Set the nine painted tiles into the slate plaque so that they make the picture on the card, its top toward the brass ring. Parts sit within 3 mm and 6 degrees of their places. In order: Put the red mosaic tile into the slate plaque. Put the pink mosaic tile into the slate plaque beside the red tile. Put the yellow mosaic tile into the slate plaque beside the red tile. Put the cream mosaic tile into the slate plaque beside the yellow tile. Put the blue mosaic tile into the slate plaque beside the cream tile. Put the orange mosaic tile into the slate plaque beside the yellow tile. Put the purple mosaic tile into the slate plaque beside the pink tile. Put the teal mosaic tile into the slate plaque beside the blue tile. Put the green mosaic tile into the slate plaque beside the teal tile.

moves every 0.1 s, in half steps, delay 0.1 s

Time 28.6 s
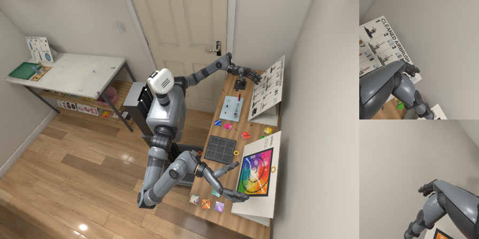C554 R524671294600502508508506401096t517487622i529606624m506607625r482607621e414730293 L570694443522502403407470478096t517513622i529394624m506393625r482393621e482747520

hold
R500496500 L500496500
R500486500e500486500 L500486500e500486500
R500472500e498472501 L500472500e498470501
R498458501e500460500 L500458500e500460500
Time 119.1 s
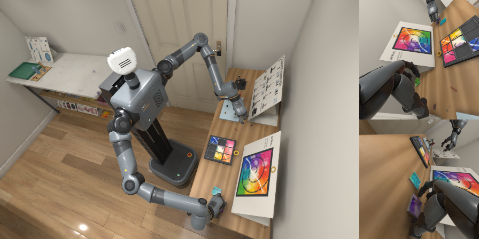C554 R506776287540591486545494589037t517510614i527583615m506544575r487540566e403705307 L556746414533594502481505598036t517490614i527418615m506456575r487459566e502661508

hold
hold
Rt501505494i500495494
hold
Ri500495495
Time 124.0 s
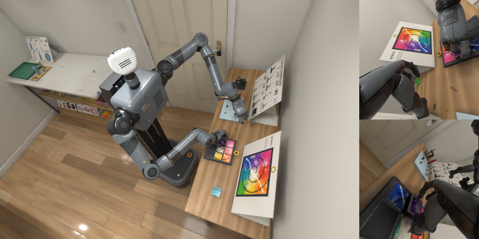C554 R523770386539591486548493587026t517518608i526575609m506545564r486542557e417724329 L556747414533594502481505598036t517490614i527418615m506456575r487459566e502661508

R500514500
R498512501
R500508500t502506499i500494498
Rt501502500i500498500
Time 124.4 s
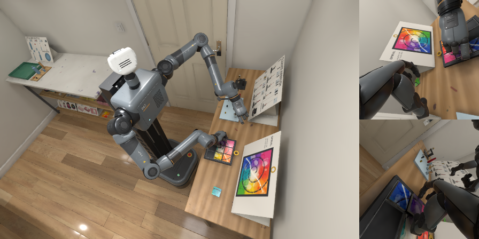C554 R524773386537592487550492586026t517518608i526575609m506545564r486542557e417725330 L556747414533594502481505598036t517490614i527418615m506456575r487459566e502661508

Rt500499500i500501500
R500500500t499498500i500502500
Rt499497500i500503500
Rt500497501i501504501m500499503r500499503
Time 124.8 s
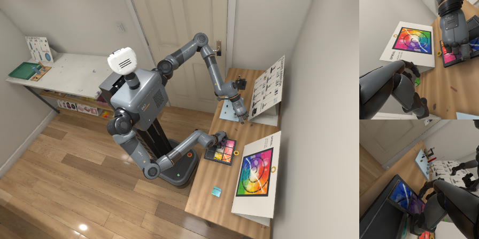C554 R524774386537592487550492586027t517517608i527575609m506545564r486542557e417725330 L556747414533594502481505598036t517490614i527418615m506456575r487459566e502661508

hold
Ri500501500
hold
Rt500499500
R499500498
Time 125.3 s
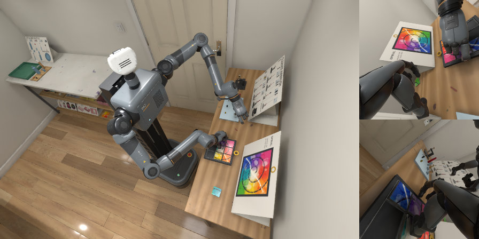C554 R524774386537592487549492587030t517515608i527578610m506544567r487541560e417725330 L556747414533594502481505598036t517490614i527418615m506456575r487459566e502661508

R499492498
R499482498t500496504i500503504m500500501r500500501
R499474494501508502500t500496505i500504505m500500504r500499504
R497474484501516502500m500500506r500499505
R491478469501524502500m500500506r500499505
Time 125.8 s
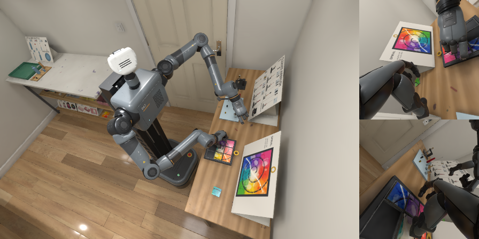C554 R523771385537592487551492585035t517511611i527581613m506544568r487541561e417725329 L556747414533594502481505598036t517490614i527418615m506456575r487459566e502661508

R488482453500530504500m500500504
R484488441502536504500r500500502
R484492436502538504500m500500501
R484496435502538504500m500500501
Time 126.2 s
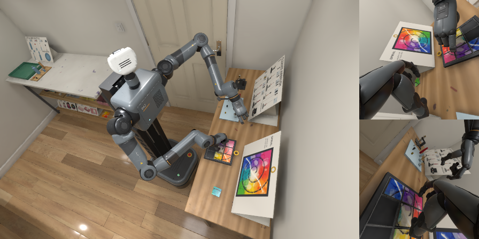C554 R521767376531593480569492572036t517510613i527582615m506544574r487540566e410727329 L556747414533594502481505598036t517490614i527418615m506456575r487459566e502661508

R485498434499538503500
R484500435499538503500
R484498435501538502500
R484500435501538502500
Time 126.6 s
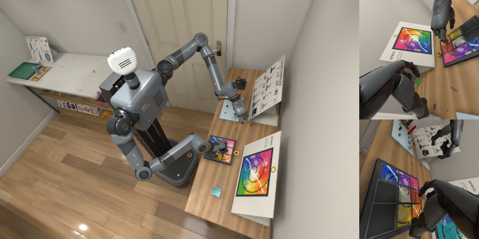C554 R517766361522594474586494550036t517510613i527582615m506544575r487540566e403730330 L556747414533594502481505598036t517490614i527418615m506456575r487459566e502661508

R484500435498538501500
R484500435498538501500
R484502435498538501500
R484502435498538501500
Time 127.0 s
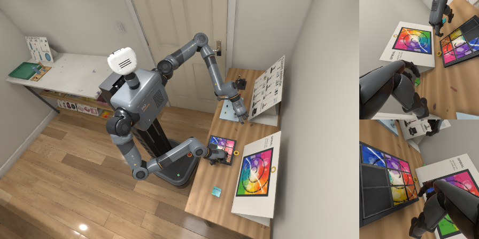C554 R513766347513594469597494524036t517510613i527582615m506544575r487540566e398733332 L556747414533594502481505598036t517490614i527418615m506456575r487459566e502661508

R484502435497538499500
R484502436496538500500
R483504437496538500500
R484504435496538500500
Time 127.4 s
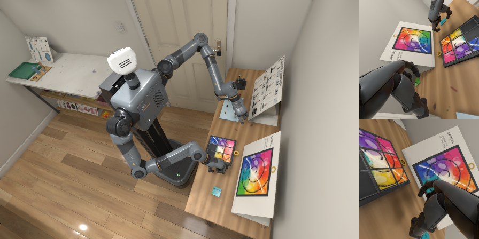C554 R510767334505594466600494499036t517510613i527582615m506544575r487540566e396735335 L556747414533594502481505598036t517490614i527418615m506456575r487459566e502661508

R484504435495538503500
R484506436495538503500
R485508438494536501500
R486510444494532501500
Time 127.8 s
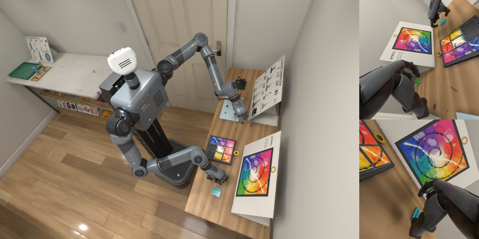C554 R505768318493593463594495468036t517510613i527582615m506544575r487540566e397735337 L556746414533594502481505598036t517490614i527418615m506456575r487459566e502661508

R487510451495528503500
R490510465496522502500
R493510477498516501500
R497506488498508501500
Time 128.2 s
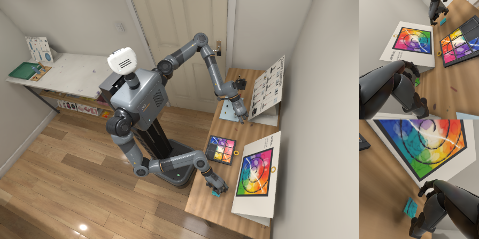C554 R502770308484592463586494449036t517510613i527582615m506544575r487540566e399736338 L556747414533594502481505598036t517490614i527418615m506456575r487459566e502661508

hold
hold
hold
hold
R501510497500502500500
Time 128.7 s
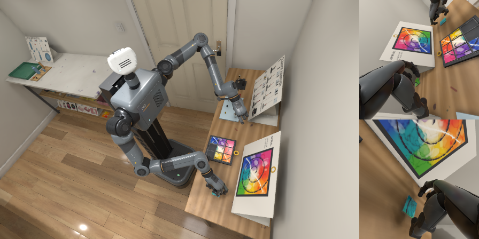C554 R502771306482591463584494446036t517510613i527582615m506544575r487540566e400736338 L556747414533594502481505598036t517490614i527418615m506456575r487459566e502661508

R501518493500504500500e503496496
R502522495
R501524497
R501520502
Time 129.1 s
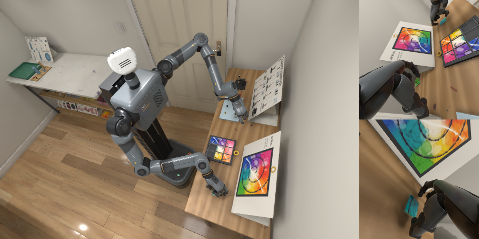C554 R502774305481591463583494444036t517510613i527582615m506544575r487540566e401735338 L556746414533594502481505598036t517490614i527418615m506456575r487459566e502661508

R498514501
hold
hold
R500506500t501503496i500497496
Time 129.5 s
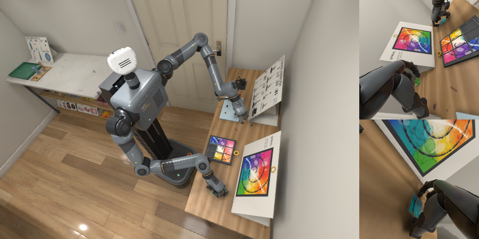C554 R502777306482591463583494444036t517510613i527582615m506544575r487540566e401735338 L556746414533594502481505598036t517490614i527418615m506456575r487459566e502661508

Rt501505494i500495494
Rt501505495i500495495
Rt500505498i500495498
Rt500504500i500496500
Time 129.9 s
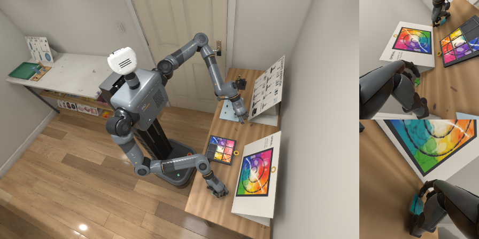C554 R502777306482591463583494444029t518515608i527577609m506544575r487540566e401735338 L556747414533594502481505598036t517490614i527418615m506456575r487459566e502661508

Rt500505500i500495500
Rt500501499i500499499
Rt500503499i500497499m500500498r500500499
Rm500500497r500500497
Rt501504499i500496499
R500498500m500500497r500500497
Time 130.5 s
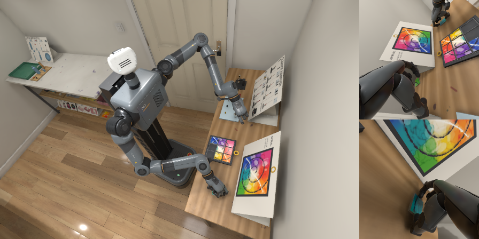C554 R502777306482591463583494444025t517517608i527575609m506544573r487540564e401735338 L556746414533594502481505598036t517490614i527418615m506456575r487459566e502661508

R500492500i500496499m500500497r500501498
R500484500t500505499i499495499m500500497r500501498
R500480504499494498500m500500497r500501498
R500478513499484498500t500506499i499493498m500500497r500500497
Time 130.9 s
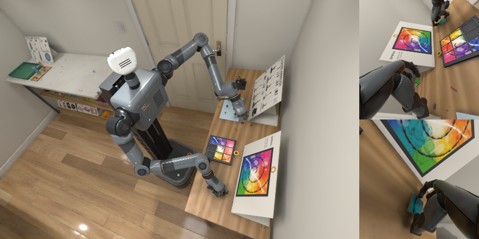C554 R502775306482591463583494445025t517518608i527575609m506544569r487541562e401735338 L556747414533594502481505598036t517490614i527418615m506456575r487459566e502661508

R501478529500476500500
R501478542501470502500t501507499i499492498m500500497r500501497
R501480551500466500500
R502482555502462499500
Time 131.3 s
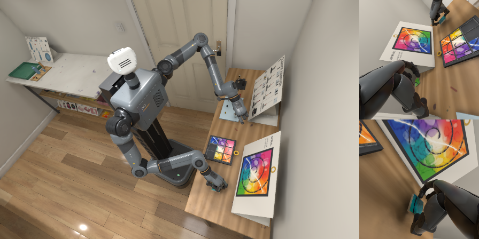C554 R502770312489591460592494461025t517518608i527575609m506544566r487542558e397735337 L556747414533594502481505598036t517490614i527418615m506456575r487459566e502661508

R501486557500462500500t501508498m500501498r500501499
R502488559500462500500
R502492559503460501500
R502492559503460501500e485488478
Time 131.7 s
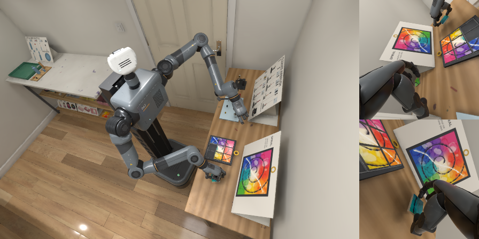C554 R503768325501591459599494489025t517518608i526575609m506545564r486543557e391735335 L556747414533594502481505598036t517490614i527418615m506456575r487459566e502661508

R502494559500462500500
R503494561500462500500
R501496562502460499500
R500498560502460499500
